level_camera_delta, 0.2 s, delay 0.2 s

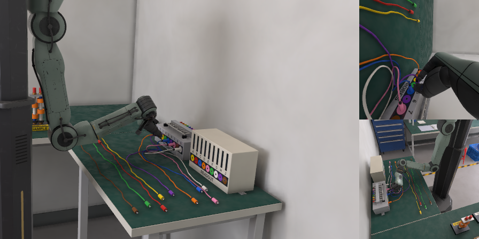R -54 578 1897, 59 67 45, -62 1 79, 0, tips 19 45 148, 21 70 150, 8 54 75, -14 52 68. Base. Camera 663, 2 26 97, 100 -8 0

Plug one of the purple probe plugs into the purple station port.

R526531489505522502500t506531487i506470486m500500500r500500501 B500500500
